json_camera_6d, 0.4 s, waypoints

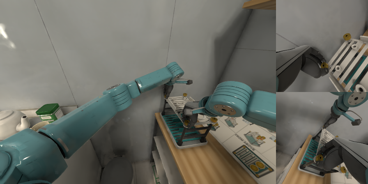R 225 136 416, 1 87 49, 12 -48 87, 16, tips 13 30 124, 25 61 126, 6 61 125. L 190 24 616, 0 87 49, -8 49 -87, 17, tips 16 -31 124, 24 -64 125, 6 -62 125. Base. Head 34 29. Camera 508, 0 -87 -49
{"right": {"position": [0.225, 0.136, 0.416], "rotation": [-0.992, -0.055, 0.110, 0.123, -0.483, 0.867], "gripper": 0.016, "thumb": [0.013, 0.030, 0.124], "index": [0.025, 0.061, 0.126], "middle": [0.006, 0.061, 0.125]}, "left": {"position": [0.190, 0.024, 0.616], "rotation": [0.997, 0.042, -0.067, -0.079, 0.492, -0.867], "gripper": 0.017, "thumb": [0.016, -0.031, 0.124], "index": [0.024, -0.064, 0.125], "middle": [0.006, -0.062, 0.125]}, "base": [0.000, 0.000, 0.000], "head": [0.588, 0.511]}

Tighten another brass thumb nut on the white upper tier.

{"right": {"position": [0.225, 0.136, 0.417], "rotation": [-0.690, -0.350, 0.634, 0.724, -0.336, 0.602], "gripper": 0.001, "thumb": [0.017, 0.044, 0.120], "index": [0.023, 0.052, 0.123], "middle": [0.006, 0.056, 0.123]}, "left": {"position": [0.190, 0.023, 0.616], "rotation": [0.727, 0.339, -0.597, -0.687, 0.354, -0.634], "gripper": 0.002, "thumb": [0.016, -0.042, 0.120], "index": [0.023, -0.057, 0.124], "middle": [0.006, -0.056, 0.123]}, "base": [0.000, 0.000, 0.000], "head": [0.588, 0.511]}
